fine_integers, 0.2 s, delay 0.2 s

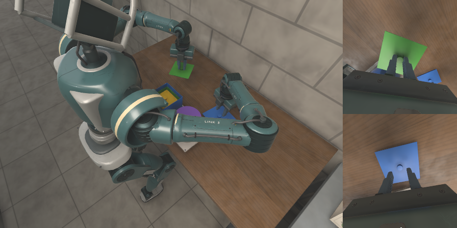R 447 -231 61, 0 0 -100, -13 -99 0, 37. L 438 62 147, 1 0 -100, 62 -79 0, 17. Base. Camera -61 -502 811, 34 45 -83, 78 -62 -2
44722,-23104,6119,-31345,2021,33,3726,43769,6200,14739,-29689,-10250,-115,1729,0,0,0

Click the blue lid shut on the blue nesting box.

44699,-23164,5922,-31343,2013,28,3726,34603,1968,17214,-30870,-5763,-18,1223,-7,26,2
